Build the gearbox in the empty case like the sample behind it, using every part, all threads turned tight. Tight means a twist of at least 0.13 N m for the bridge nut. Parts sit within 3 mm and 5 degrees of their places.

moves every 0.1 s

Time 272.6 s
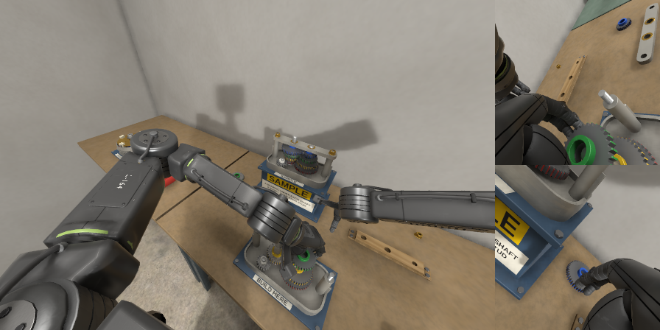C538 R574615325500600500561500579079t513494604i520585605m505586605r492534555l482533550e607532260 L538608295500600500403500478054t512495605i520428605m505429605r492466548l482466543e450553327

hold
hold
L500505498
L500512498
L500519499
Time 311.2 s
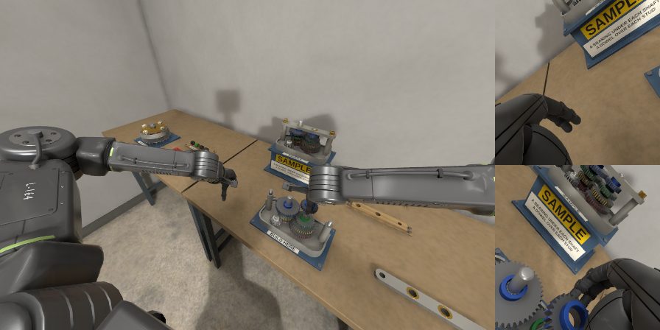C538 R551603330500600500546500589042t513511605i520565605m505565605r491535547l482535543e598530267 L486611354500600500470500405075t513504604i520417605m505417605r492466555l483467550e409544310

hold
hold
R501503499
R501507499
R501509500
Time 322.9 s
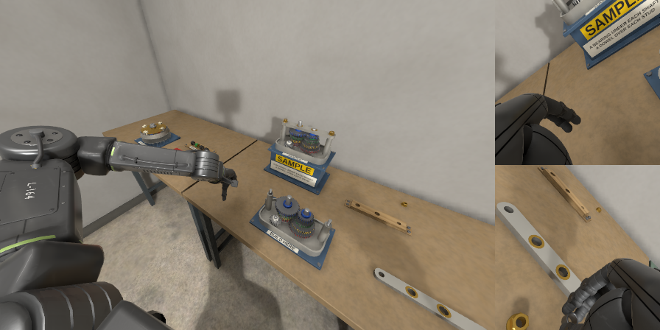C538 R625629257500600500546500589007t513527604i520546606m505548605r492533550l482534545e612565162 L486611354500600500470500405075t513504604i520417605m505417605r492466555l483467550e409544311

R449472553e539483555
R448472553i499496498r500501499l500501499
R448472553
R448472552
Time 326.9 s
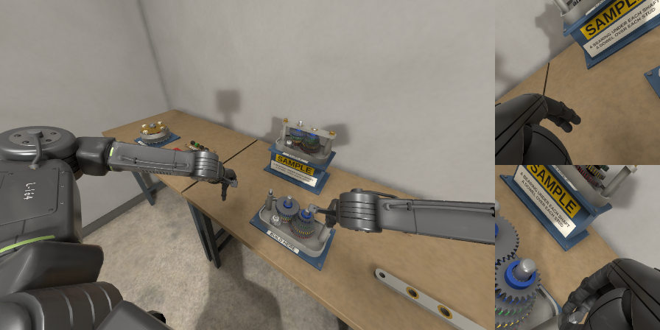C538 R566611320500600500546500589007t513527604i520546605m506548605r492536547l481535542e611536257 L486610354500600500470500405075t513504604i520417605m505417605r492466555l483467550e409544310

hold
Rt501507498i499497499m499497499
Rt500502500i500499500m500499500
R500498499t500499500i500501500m500501500
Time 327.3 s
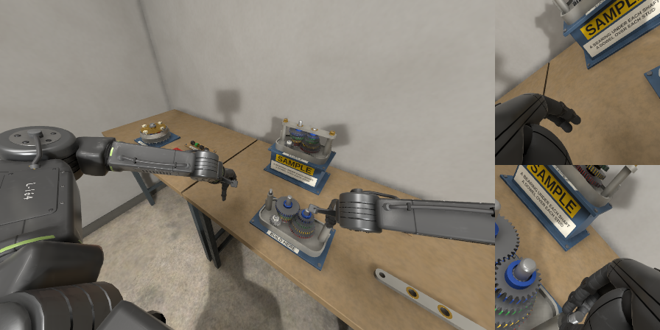C538 R566611320500600500546500589008t513527604i520547606m505548606r492536547l481535542e611536257 L486610354500600500470500405075t513504604i520417605m505417605r492466555l483467550e409544310

R500496499t500499500i500501500
R500490498t500498500i500502500m500502500e498492499
R501485497t500498500i500503500m500503500
R506485494t500495500i500507500m500507500r500499501l500500501
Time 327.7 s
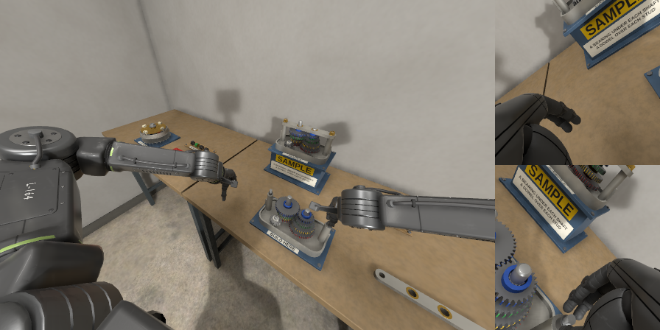C538 R566608320500600500546500589013t513524604i520549605m505551605r492536547l481535543e611534256 L486611354500600500470500405075t513504604i520417605m505417605r492466555l483467550e409544310

R514490489500501500500t500490500i500513500m500512500
R528502478500502500500t500485500i500517500m500516500r500500504l500499503
R542512468500504500500t500486500i500516500m500514500r500499504l501498505e527509462
R553520459500505500500t500492500r500499506e532515449
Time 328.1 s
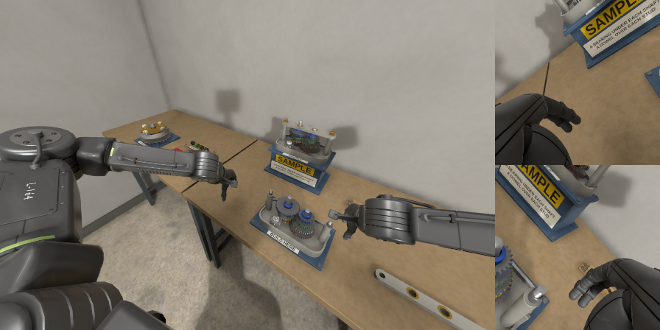C538 R577609312500600500549500587046t513509605i520568606m506568605r492535551l482533547e618535247 L486611354500600500470500405075t513504604i520417605m505417605r492466555l483467550e409544310

R558524455500505500500m500504500l500500502
R560526453500505500500r500500504l500500501e531536429
R561526453500505500500l500500501e525544421
R562526452500505499500l501499502e516545416
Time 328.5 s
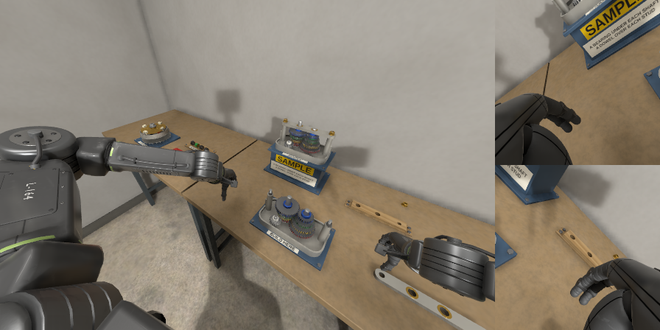C538 R598618296499600501554500584050t513508605i520570605m506570605r492534555l482533548e629546222 L486611354500600500470500405075t513504604i520417605m505417605r492466555l483467550e409544310

R561526453500506499500e506538421
R555523457500505499500
R547519463500505499500
R535514472
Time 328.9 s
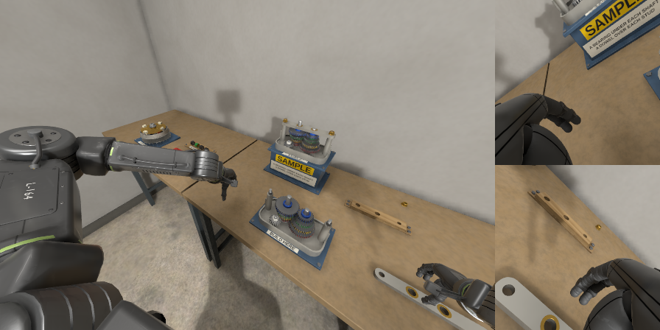C538 R617626281500600501559499581050t513508605i520570605m506570605r492534556l483532550e629556196 L486610354500600500470500405075t513504604i520417605m505417605r492466555l483467550e409544310

R525510481
R514506489499501500500
R508503493
R503501496500501500500
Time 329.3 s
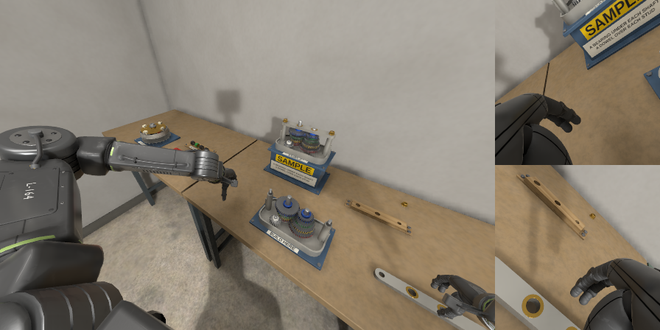C538 R623628277500600500560500580050t513508605i520570605m506570605r492534556l483532550e627558189 L486610354500600500470500405075t513504604i520417605m505417605r492466555l483467550e409544310

hold
hold
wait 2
R499499500
R498499500
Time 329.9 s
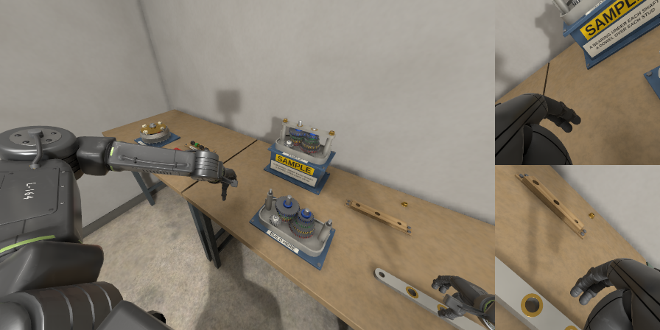C538 R623628277500600501561500580050t513508605i520570605m506570605r492534556l483532550e627558189 L486610354500600500470500405075t513504604i520417605m505417605r492466555l483467550e409544310

R498499500
hold
R499499500
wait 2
R501496500
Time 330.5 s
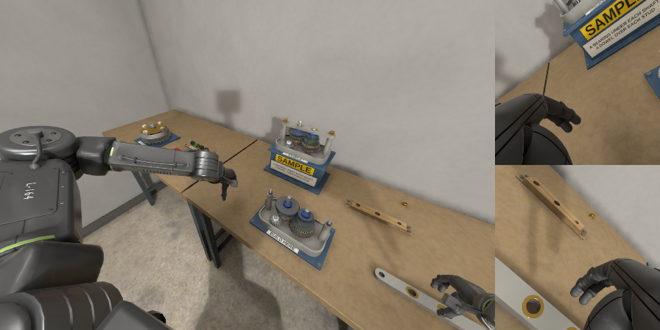C538 R623628277500600501560500580050t513508605i520570605m506570605r492534556l483532550e627558189 L486610354500600500470500405075t513504604i520417605m505417605r492466555l483467550e409544310

R502495502
R503504503
R503517503
R502524502
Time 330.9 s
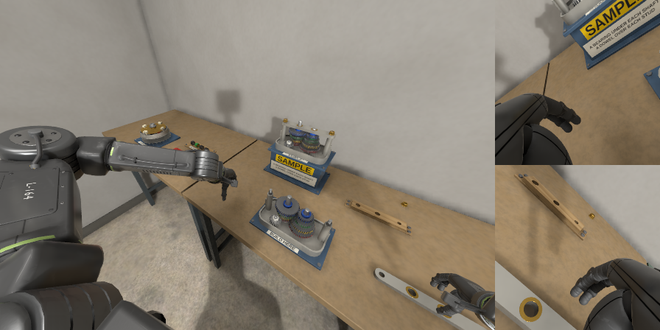C538 R624630279500600500561500580050t513508605i520570605m506570605r492534556l483532550e628558191 L486610354500600500470500405075t513504604i520417605m505417605r492466555l483467550e409544310

R501524501
R501520500
R500516499
R500511499
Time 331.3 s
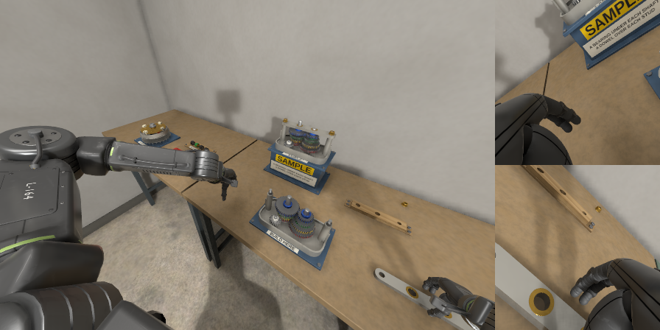C538 R624638279500600500560500580050t513508605i520570605m506570605r492534556l483532550e629559195 L486610354500600500470500405075t513504604i520417605m505417605r492466555l483467550e409544310

R499507500
R499503500499500500500
hold
hold
